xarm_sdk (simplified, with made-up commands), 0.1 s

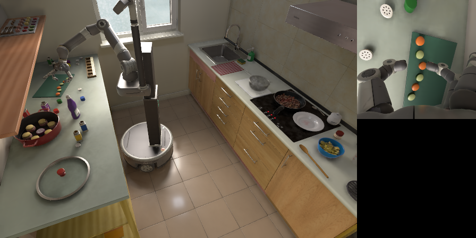R 685 -19 105, 29 31 -90, 94 10 34, 44, tips 0 -35 158, 30 125 157, 0 33 160, -30 124 157. Base. Camera -294 1589 1122, -3 -73 -68, -100 4 0
arm.set_servo_cartesian([685.1, -19.4, 105.0, 159.5, -15.2, 101.6])
arm.set_gripper_position(247)
arm.move_thumb(0.0, -34.9, 157.8)
arm.move_index(30.3, 124.6, 157.0)
arm.move_middle(0.0, 32.6, 159.6)
arm.move_ring(-30.3, 124.5, 157.1)
base.move(0.0, 0.0, 0.0)

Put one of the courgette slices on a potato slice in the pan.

arm.set_servo_cartesian([711.2, -55.5, 91.4, 164.9, -10.3, 99.9])
arm.set_gripper_position(249)
arm.move_thumb(0.0, -35.0, 157.6)
arm.move_index(30.3, 124.7, 156.8)
arm.move_middle(0.0, 33.2, 159.4)
arm.move_ring(-30.3, 124.6, 156.9)
